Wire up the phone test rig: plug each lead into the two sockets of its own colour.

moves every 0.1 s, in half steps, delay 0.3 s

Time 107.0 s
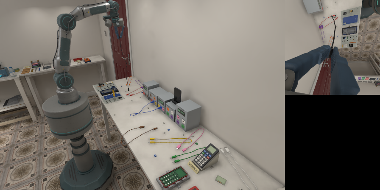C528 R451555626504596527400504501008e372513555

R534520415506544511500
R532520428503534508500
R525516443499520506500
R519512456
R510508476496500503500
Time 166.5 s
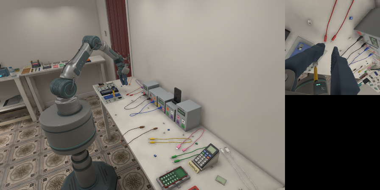C528 R457666619524592469573461443024e404552571

R503546493
R501524496
hold
R500496498
R500496498
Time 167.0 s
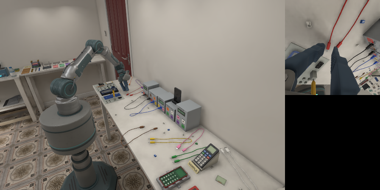C528 R458682619526592470575461447024e406560575

hold
R501506496500500500488
R502524489
R506534487
R504532487
R505522491
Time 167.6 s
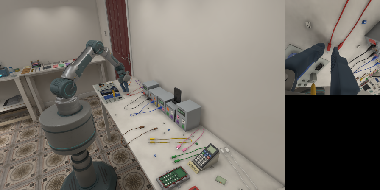C528 R458684619526592470576461447024e407561576

R501516492
R501512494
R499510496
R501510496
hold
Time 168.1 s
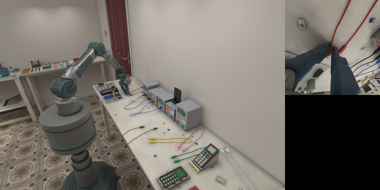C528 R459692617526592470576461447012e409565577

hold
R501508496498500498496
hold
hold
hold
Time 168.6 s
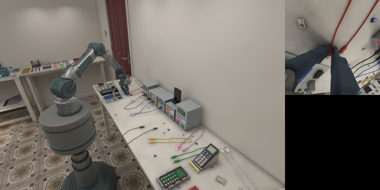C528 R459692617526592471576462447011e409566577

hold
hold
R501504496
R501494496
R501480496
R501464496
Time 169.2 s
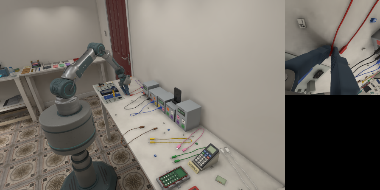C528 R459692617527591470575460447007e409566578

R497462496
R497476496
hold
hold
R505468503
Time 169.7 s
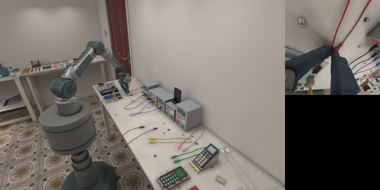C528 R460687617527592470575461447007e408562576

R514436510
R530406523
R544400533
R561400548
R570404555500504502500
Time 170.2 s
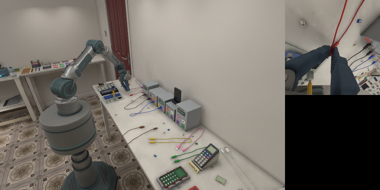C528 R461679618527591470575461447007e407559574

R565414550500516502500
R556422541500528502500
R544424531502536500500
R533404515510546496500
R516380497515556495500
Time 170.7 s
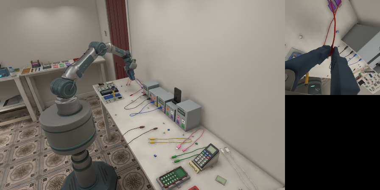C528 R476656631523592468572462442007e412563574

R496364476519564495500
R482368465521568494500
R475370460524570496500
R473372460526572498500
R475376460528572499500
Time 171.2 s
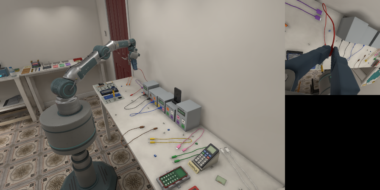C528 R481629632511595471538469413007e418571574

R475380462529572501500
R476384464529572503500
R478392467529568503500
R480406467527560504500
R480422467523550502500
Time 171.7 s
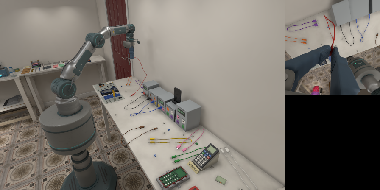C528 R475598623501600491477491403007e414545558

R480444467517540503500
R482464468513530504500
R490482479507516503500
hold
hold
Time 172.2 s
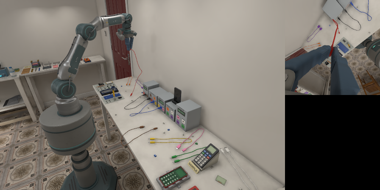C528 R470579616499599511437508423007e406529542

hold
hold
hold
hold
R497496494
